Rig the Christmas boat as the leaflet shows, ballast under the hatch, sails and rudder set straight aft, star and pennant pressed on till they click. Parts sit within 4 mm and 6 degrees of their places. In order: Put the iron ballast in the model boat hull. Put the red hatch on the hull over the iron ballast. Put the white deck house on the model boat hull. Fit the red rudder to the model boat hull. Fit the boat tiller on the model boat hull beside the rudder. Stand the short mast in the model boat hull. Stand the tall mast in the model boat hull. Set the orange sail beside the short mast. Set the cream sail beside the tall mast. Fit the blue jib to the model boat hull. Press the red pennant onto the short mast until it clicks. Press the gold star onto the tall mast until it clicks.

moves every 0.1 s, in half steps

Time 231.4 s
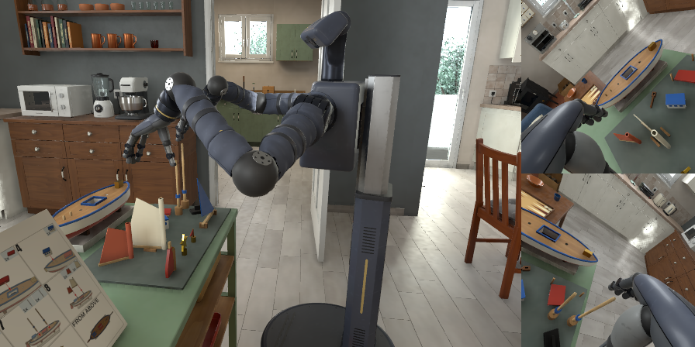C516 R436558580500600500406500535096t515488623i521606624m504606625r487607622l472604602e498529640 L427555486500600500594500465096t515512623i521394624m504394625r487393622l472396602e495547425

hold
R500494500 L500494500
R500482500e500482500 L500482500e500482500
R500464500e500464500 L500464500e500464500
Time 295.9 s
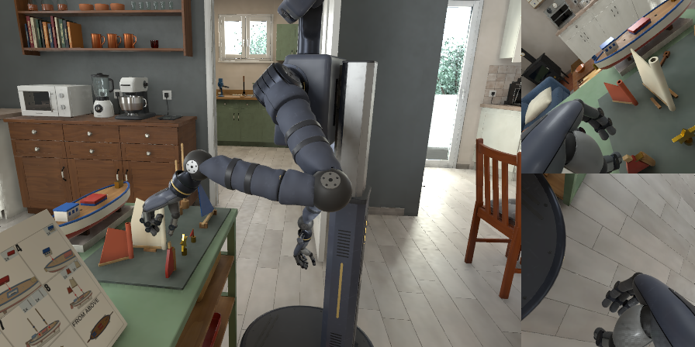C516 R560715624558581492426556537031t515524624i521570625m504570625r488570622l472573610e572587603 L436598466496600505599505485024t515473624i523434625m507434625r490460566l478461560e537558433

L519518494
L506508498500498500500
hold
L500498500500500500500
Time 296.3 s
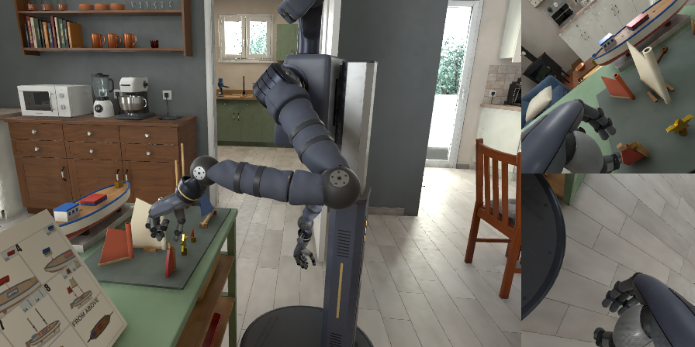C516 R560715624558581492426556537031t515524624i521570625m504570625r488570622l472573610e572587603 L438601465495600505599505485024t515473624i523434625m507434625r490460566l478461560e541557435

hold
L500500500
L500504500
L500522503
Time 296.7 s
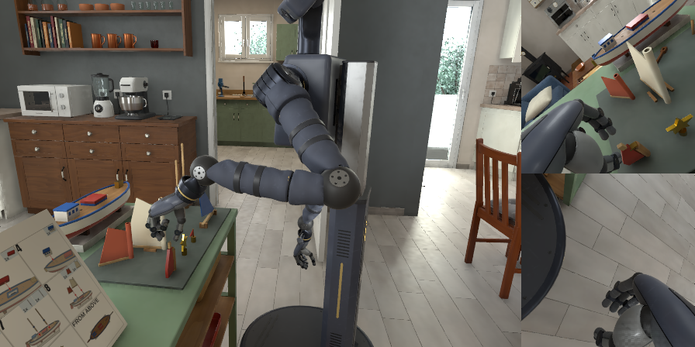C516 R560715624558581492426556537031t515524624i521570625m504570625r488570622l472573610e572587603 L438601465495600505599505485024t515473624i523434625m507434625r490460566l478461560e541557435

L500540503
L498546501
L498542501
L500536503500502500500
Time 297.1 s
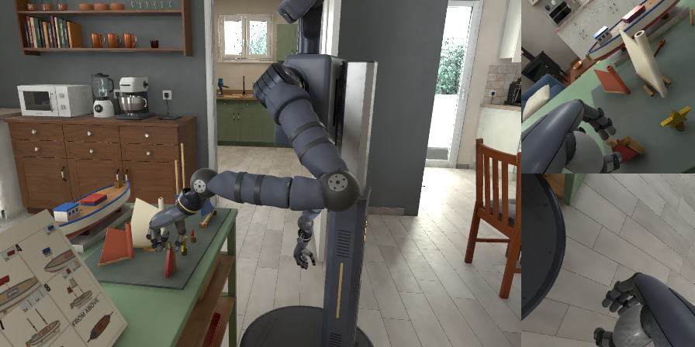C516 R560715624558581492426556537031t515524624i521570625m504570625r488570622l472573610e572587603 L438610466496600505599505485024t515473624i523434625m507434625r490460566l478461560e541560437

L501528502
L501516502
hold
hold
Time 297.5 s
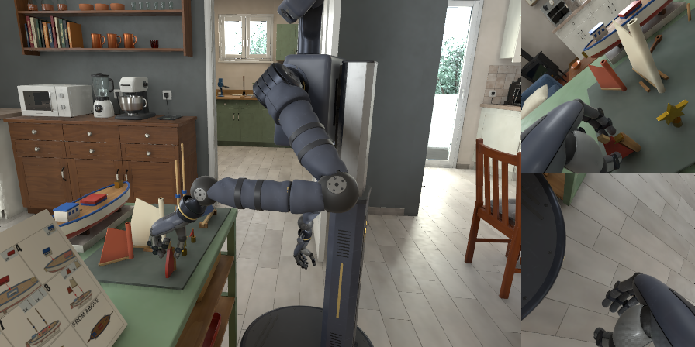C516 R560715624558581492426556537031t515524624i521570625m504570625r488570622l472573610e572587603 L438614466496600505599505484024t515473624i523434625m507434625r490460566l478461560e541561438

Lt500495500i500503500m500504500
Lm500505500
Lt500495500i500504500m500505500
Lt500496500i500504500m500505500
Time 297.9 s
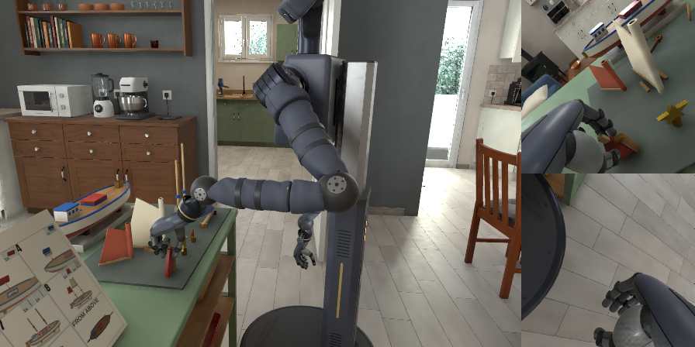C516 R560715624558581492426556537031t515524624i521570625m504570625r488570622l472573610e572587603 L438614466496600505599505484015t515468624i523437625m507439625r490460566l478461560e541561438

Lt500496500i500504500m500505500
Lt500496500i500504500m500505500
Lt500496500i500504500m500505500
Lt500496500i500504500m500505500
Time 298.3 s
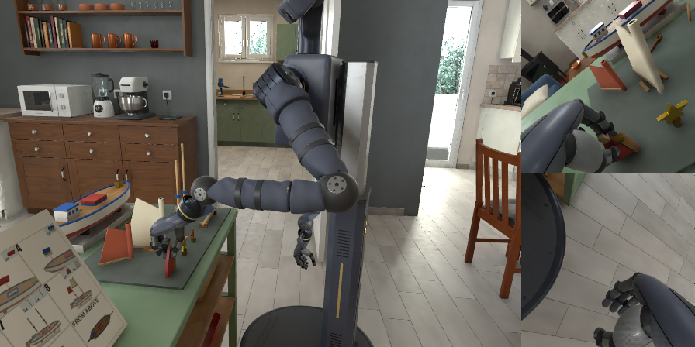C516 R560715624558581492426556537031t515524624i521570625m504570625r488570622l472573610e572587603 L438614466496600505599505484006t515465625i523442625m507444626r490460566l478461560e541561438

Lt499500500i500504500m499500500
Li500504500
Lt500497499i501500500m500502499
Lt501491497i500502499m500506498r500500499l501500499
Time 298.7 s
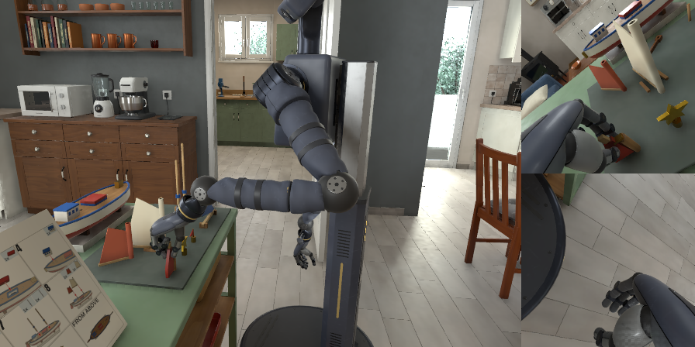C516 R560715624558581492426556537031t515524624i521570625m504570625r488570622l472573610e572587603 L438614466496600505599505484006t515465625i524444626m506444626r490460566l478461560e541561438

Lt501485496i499504498m500508497r500500497l501500497
Lt502483494i498507497m499508496
L500498500r500500497l501500497
L499486498r500500497l501500498
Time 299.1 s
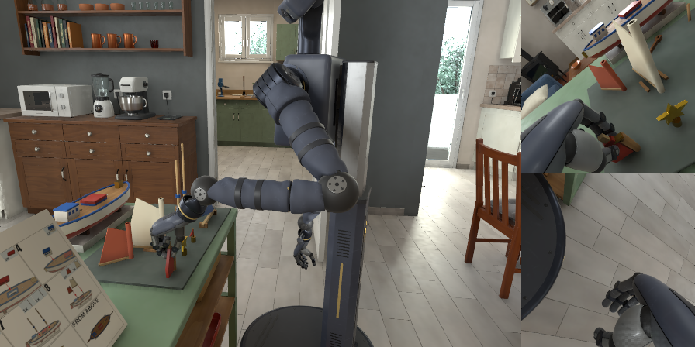C516 R560715624558581492426556537031t515524624i521570625m504570625r488570622l472573610e572587603 L438613466496600505599505484003t515463624i524444625m506445625r490460562l479461556e541561438

L499474498l500500498
L499466498r500500497l500500498
L500464500
L500466500t502485495m500508496r500499497l500499498
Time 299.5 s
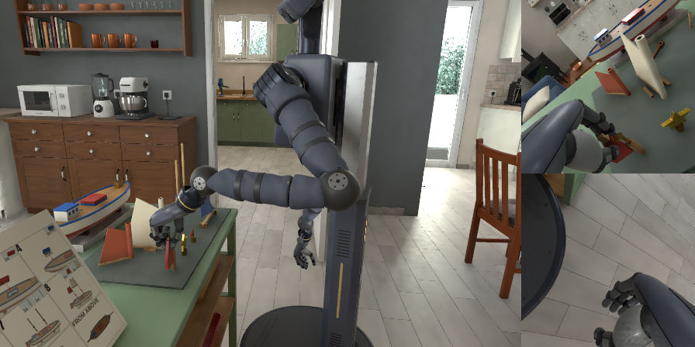C516 R560715624558581492426556537031t515524624i521570625m504570625r488570622l472573610e572587603 L438606466495600505599505484003t515463624i524444625m506445625r490460559l479461554e541559436

L500472500
L500484500
L500494500t501485495r500499498l500499498
hold
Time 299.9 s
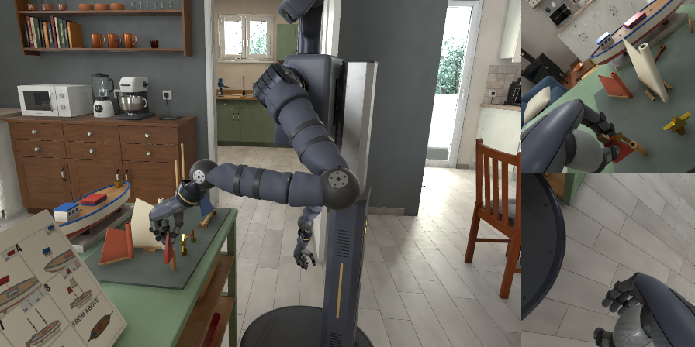C516 R560715624558581492426556537031t515524624i521570625m504570625r488570622l472573610e572587603 L438603466496600505599505484003t516463624i524444625m507445625r490459557l478459552e540558435

hold
L476494499r499499499
L449488499
L422484495
